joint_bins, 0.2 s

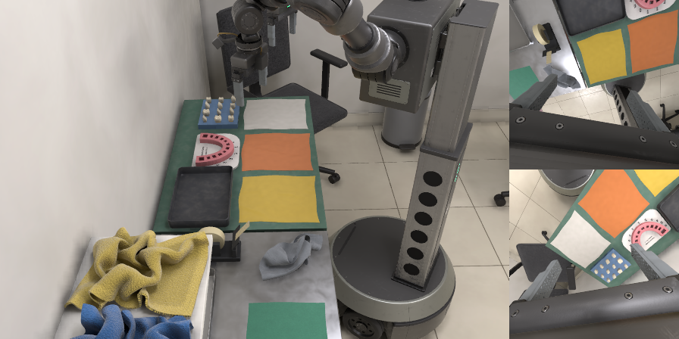R joints 143 -11 -129 95 -32 47 -150, 462 46 396, 0 2 -100, 11 99 2, 110. L joints -1 134 11 128 -66 39 141, 339 449 426, 0 0 -100, 0 -100 0, 110. Torso joints 760. Base. Camera -290 1433 1096, 42 -65 -63, -86 -51 -5

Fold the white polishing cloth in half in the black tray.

120 131 131 124 122 123 154 255 128 128 128 128 128 128 128 255 128 128 128 128
